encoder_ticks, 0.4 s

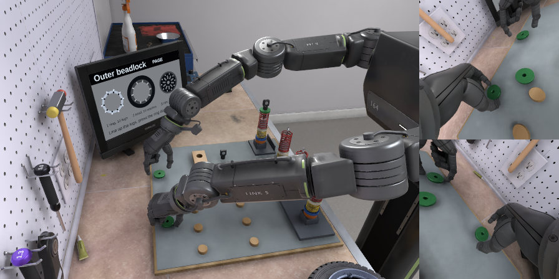R joints 86 14 -111 43 104 -33 7, 725 -95 40, 0 9 -100, 93 36 3, 32, tips 12 8 105, 13 70 105, 5 36 62, -8 34 55, -18 33 50. L joints 87 13 -117 41 122 -32 -10, 713 85 28, -2 -9 -100, -87 49 -2, 24, tips 13 -15 104, 13 -65 106, 5 -37 62, -8 -33 55, -18 -33 50. Torso joints 767. Base. Camera 717 581 601, -16 -81 -57, -98 18 3
3027,2210,787,2533,3233,1669,2132,32,12,8,105,13,70,105,5,36,62,-8,34,55,-18,33,50,3034,2194,713,2517,3432,1689,1932,24,13,-15,104,13,-65,106,5,-37,62,-8,-33,55,-18,-33,50,767,0,0,2048

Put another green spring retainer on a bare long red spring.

3027,2210,787,2533,3233,1669,2132,32,12,9,105,13,70,105,5,36,61,-8,33,55,-18,33,50,3031,2192,713,2515,3430,1692,1932,14,13,-20,104,13,-56,106,6,-37,62,-8,-33,55,-18,-33,50,767,0,0,2048
